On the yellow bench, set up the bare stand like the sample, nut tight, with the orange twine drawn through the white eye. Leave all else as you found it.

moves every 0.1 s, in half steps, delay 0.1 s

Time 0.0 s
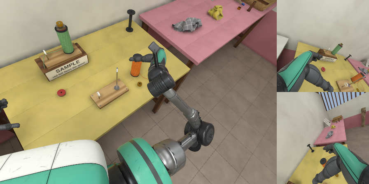C558 R521603361444549567576497565096t515488623i521606624m504606625r487607622l472604602e585643295 L404637303571534562566498425096t515512623i521394624m504394625r487393622l472396602e402687204

hold
B500499500
B499495501
B497489501
B496483501
B495478502
B494473503
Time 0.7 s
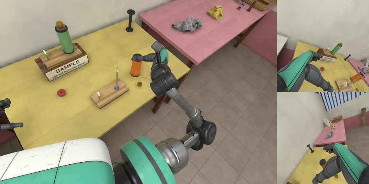C558 R524603363444549567576497565096t515488623i521606624m504606625r487607622l472604602e589643297 L408637304571534562567498425096t515512623i521394624m504394625r487393622l472396602e406687205

B493468503
B492463503
B491459504
B490455505
B489452505
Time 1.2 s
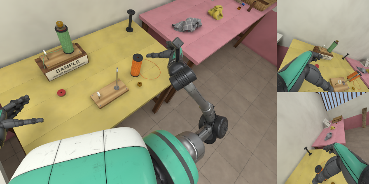C558 R540603369443549566575497566096t515488623i521606624m504606625r487607622l472604602e605643304 L424637309570534563567498426096t515512623i521394624m504394625r487393622l472396602e423687210

B489449505
B489447505
B488445505
B487444505
B487443505
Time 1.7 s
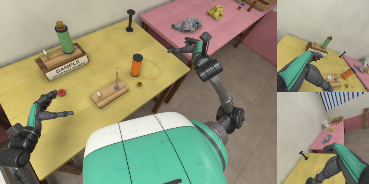C558 R563603380442549565574497568096t515488623i521606624m504606625r487607622l472604602e629643316 L448637317569534564569498428096t515512623i521394624m504394625r487393622l472396602e450687218

B488443505
R500500500 B488444506
B488445506
B488447505
B489449504
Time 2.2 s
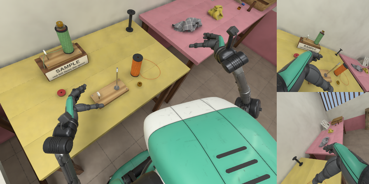C558 R589603392441549564572497569096t515488623i521606624m504606625r487607622l472604602e656643329 L475637327567534565570498429096t515512623i521394624m504394625r487393622l472396602e478687228

B489452505
B490455505
B491459504
B492463503
B493467503
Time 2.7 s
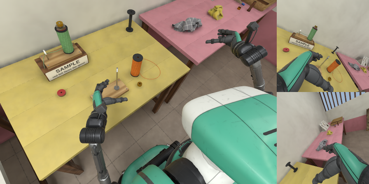C558 R610603402440549563571497570096t515488623i521606624m504606625r487607622l472604602e678643340 L498637335566534567571498430096t515512623i521394624m504394625r487393622l472396602e502687236

B494472503
B495477502
B496483501
B497488501
hold
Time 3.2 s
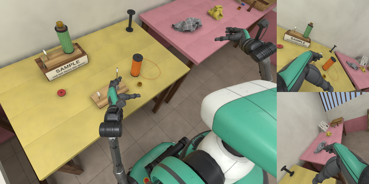C558 R622603408439549562571498571096t515488623i521606624m504606625r487607622l472604602e690643346 L510637340566534567572498431096t515512623i521394624m504394625r487393622l472396602e515687241

hold
hold
hold
hold
R497502499498498501500
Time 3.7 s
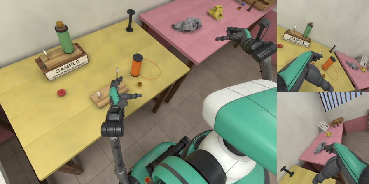C558 R623603408439549562570497571096t515488623i521606624m504606625r487607622l472604602e691643347 L511637340566534567572498431096t515512623i521394624m504394625r487393622l472396602e517687242

R474510493494490509500t500501501i500497501r500495500l500497502
R446522482486480516500t500511503i500495502m500497501
R415536471476470525500t500501501i500498501m500498500r500499500l500499501
R390548461464460533500t500508502i500497501r500499500l500499501
R380550449454456539500t500520502i500491502m500496500
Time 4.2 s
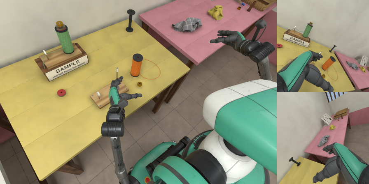C558 R612608404426547549560512579094t515494625i521602626m504604626r488602622l472602604e691643348 L511637340566534567572498431096t515512623i521394624m504394625r487393622l472396602e517687242

R380546439449456542500t500499500i500499500m500497500
R384538427438460544500t500506501i500497501m500497500
R392530420429464545500t500487498i500505499
R403518419420472546500e494482513
R416508423415480545500e496482512
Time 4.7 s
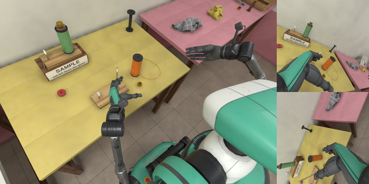C558 R579618386403523498515567573085t515500626i521598627m504601625r488602622l472601604e689640352 L511637340566534567572498431096t515512623i521394624m504394625r487393622l472396602e517687242

R429496434410488541500
R441488448408492537500
R449476464406498534500
R456470476403502531500
R464460488403502531500
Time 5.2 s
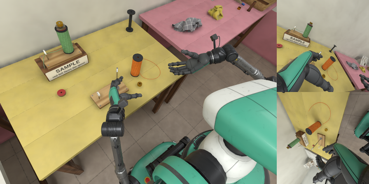C558 R560615370403477489477597501093t515492624i521601626m504601625r488602622l472601604e687635356 L511637340566534567572498431096t515512623i521394624m504394625r487393622l472396602e517687242

R469450496406502531500
R474442504407500533500
R480438513407500536500
R486436526406502539500
R493436540409504539500
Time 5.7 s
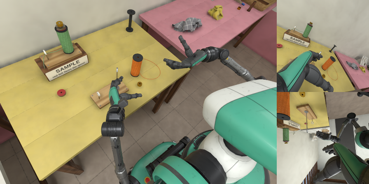C558 R553601372415453522452554431093t515492624i521601626m504601625r488602622l472601604e680644359 L511637340566534567572498431096t515512623i521394624m504394625r487393622l472396602e517687242

R501440561411510543500
R508448583413516546500
R520462601416526547500
R528478610417532545500
R524504596415528542500
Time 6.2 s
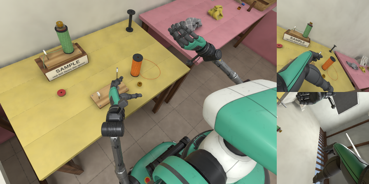C558 R555587391440459568439469427093t515492624i521601626m504601625r488602622l472601604e672653360 L511637340566534567572498431096t515512623i521394624m504394625r487393622l472396602e517687242

R511530573412522537500
R492554543410510529500e462518510
R476570518407498526500e458522508
R467580504405490525500
R465584501405486525500
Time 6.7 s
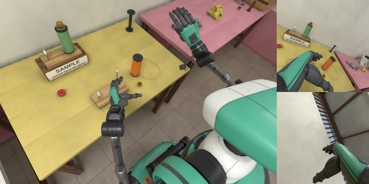C558 R557599409456511589451414486093t515492624i521601626m504601625r488602622l472601604e663658362 L511637340566534567572498431096t515512623i521394624m504394625r487393622l472396602e517687242

R463584502405486525500
R464584506404486524500
R464586506405486525500
R465588508406486524500
R465590508406486524500e469526484
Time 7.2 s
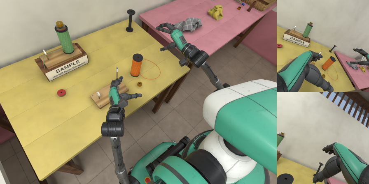C558 R546624408437561548470424557093t515492624i521601626m504601625r488602622l472601604e650668360 L511637340566534567572498431096t515512623i521394624m504394625r487393622l472396602e517687241

R465588508406486524500
R467586507412488523500
R471578507423488521500
R477562505441492516500
R483544504458494512500
